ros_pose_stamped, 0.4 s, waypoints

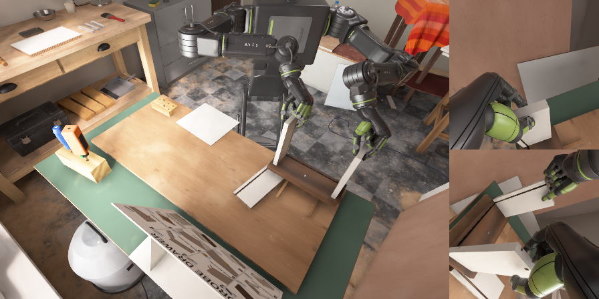R 504 -23 1064, 37 -29 -88, 60 80 -1, 22, tips 15 21 124, 15 73 126, 6 44 75, -10 40 66, -21 39 59. L 640 157 1065, 36 -24 -90, -56 -83 0, 1, tips 15 -35 124, 16 -58 126, 7 -45 63, -10 -43 56, -22 -42 51. Base. Camera 1116 -229 1594, -67 -1 -74, -3 100 1
right_pose: {position: {x: 0.5037, y: -0.0229, z: 1.0637}, orientation: {x: 0.308, y: 0.920, z: -0.080, w: 0.227}}
right_gripper: {position: 0.0223}
right_thumb: {thumb_x: 0.0151, thumb_y: 0.0210, thumb_z: 0.1241}
right_index: {index_x: 0.0150, index_y: 0.0728, index_z: 0.1255}
right_middle: {middle_x: 0.0063, middle_y: 0.0438, middle_z: 0.0747}
right_ring: {ring_x: -0.0102, ring_y: 0.0402, ring_z: 0.0661}
right_little: {little_x: -0.0215, little_y: 0.0392, little_z: 0.0594}
left_pose: {position: {x: 0.6401, y: 0.1575, z: 1.0651}, orientation: {x: 0.932, y: -0.286, z: 0.212, w: 0.066}}
left_gripper: {position: 0.0015}
left_thumb: {thumb_x: 0.0154, thumb_y: -0.0350, thumb_z: 0.1236}
left_index: {index_x: 0.0159, index_y: -0.0576, index_z: 0.1256}
left_middle: {middle_x: 0.0067, middle_y: -0.0453, middle_z: 0.0628}
left_ring: {ring_x: -0.0102, ring_y: -0.0430, ring_z: 0.0561}
left_little: {little_x: -0.0220, little_y: -0.0419, little_z: 0.0507}
base: {forward: 0.0000, left: 0.0000, turn_left: 0.000}

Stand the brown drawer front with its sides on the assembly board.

right_pose: {position: {x: 0.5037, y: -0.0231, z: 1.0638}, orientation: {x: 0.308, y: 0.920, z: -0.080, w: 0.227}}
right_gripper: {position: 0.0135}
right_thumb: {thumb_x: 0.0151, thumb_y: 0.0260, thumb_z: 0.1241}
right_index: {index_x: 0.0151, index_y: 0.0647, index_z: 0.1256}
right_middle: {middle_x: 0.0060, middle_y: 0.0443, middle_z: 0.0743}
right_ring: {ring_x: -0.0105, ring_y: 0.0408, ring_z: 0.0662}
right_little: {little_x: -0.0205, little_y: 0.0390, little_z: 0.0595}
left_pose: {position: {x: 0.6400, y: 0.1576, z: 1.0654}, orientation: {x: 0.931, y: -0.291, z: 0.210, w: 0.064}}
left_gripper: {position: 0.0000}
left_thumb: {thumb_x: 0.0218, thumb_y: -0.0732, thumb_z: 0.1026}
left_index: {index_x: 0.0259, index_y: -0.0148, index_z: 0.0967}
left_middle: {middle_x: 0.0066, middle_y: -0.0445, middle_z: 0.0635}
left_ring: {ring_x: -0.0106, ring_y: -0.0424, ring_z: 0.0560}
left_little: {little_x: -0.0212, little_y: -0.0407, little_z: 0.0520}
base: {forward: 0.0001, left: -0.0002, turn_left: 0.000}
